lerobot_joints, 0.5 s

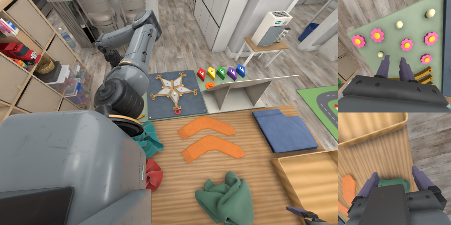R joints 41 -13 9 79 -36 -115 34, 628 -158 146, 14 2 -99, -2 -100 -2, 94. L joints 109 72 96 94 66 5 -12, -127 683 56, 0 -1 -100, 90 -44 0, 30. Torso joints 473. Base. Head 86 63. Camera 164 63 706, 3 45 -89, 100 -7 0
{"right_j1.pos": 40.9, "right_j2.pos": -12.6, "right_j3.pos": 9.0, "right_j4.pos": 78.9, "right_j5.pos": -36.2, "right_j6.pos": -114.8, "right_j7.pos": 34.0, "right_grip.pos": 100, "left_j1.pos": 108.5, "left_j2.pos": 71.9, "left_j3.pos": 96.3, "left_j4.pos": 93.6, "left_j5.pos": 65.9, "left_j6.pos": 4.6, "left_j7.pos": -12.4, "left_grip.pos": 32, "t1.pos": 472.9, "forward.pos": 0.0, "left.pos": 0.0, "turn_left.pos": 0.0, "pan.pos": 85.9, "tilt.pos": 63.0}

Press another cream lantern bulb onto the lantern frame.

{"right_j1.pos": 40.9, "right_j2.pos": -12.6, "right_j3.pos": 8.9, "right_j4.pos": 78.9, "right_j5.pos": -36.2, "right_j6.pos": -114.8, "right_j7.pos": 34.1, "right_grip.pos": 100, "left_j1.pos": 108.5, "left_j2.pos": 79.3, "left_j3.pos": 94.5, "left_j4.pos": 85.0, "left_j5.pos": 67.6, "left_j6.pos": 5.4, "left_j7.pos": -11.6, "left_grip.pos": 32, "t1.pos": 472.9, "forward.pos": 0.1, "left.pos": -0.1, "turn_left.pos": 0.0, "pan.pos": 85.9, "tilt.pos": 63.0}
